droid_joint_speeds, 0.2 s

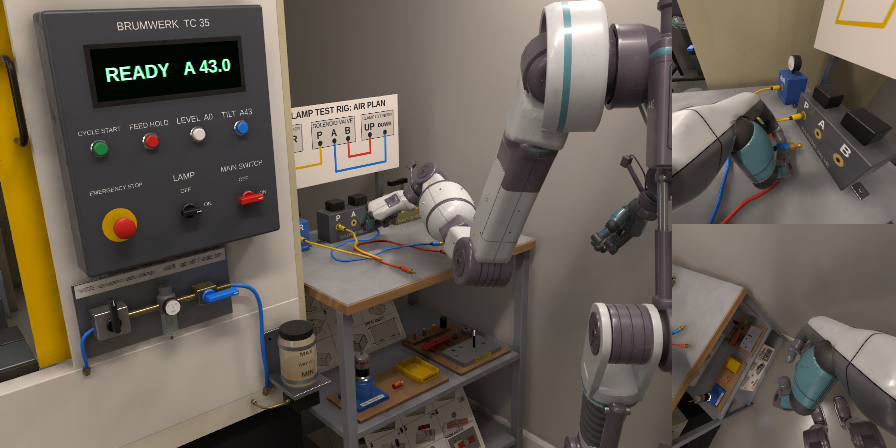R joints 4 17 -34 139 14 -89 88, 351 67 89, -16 74 -66, 78 -31 -54, 15, tips 24 33 133, 26 83 135, 8 55 93. L joints 28 14 18 89 -40 -90 118, 617 670 46, 44 41 -80, 67 -75 -2, 0, tips 25 -42 133, 27 -68 136, 8 -56 78. Torso joints 538. Base. Camera -1240 341 645, 93 22 -29, 21 -98 -5

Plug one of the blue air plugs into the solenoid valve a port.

[0.00, 0.00, 0.00, 0.01, -0.01, 0.00, 0.00, 0.87, 0.000, 0.000, 0.000, 0.000, 0.000, 0.000, 0.000, 0.000, 0.000, 0.29, -0.05, 0.05, -0.44, -0.33, -0.21, 0.42, 1.00, 0.000, 0.000, 0.000, 0.000, 0.000, 0.000, 0.000, 0.000, 0.000, 0.000, 0.000, 0.000, 0.00]
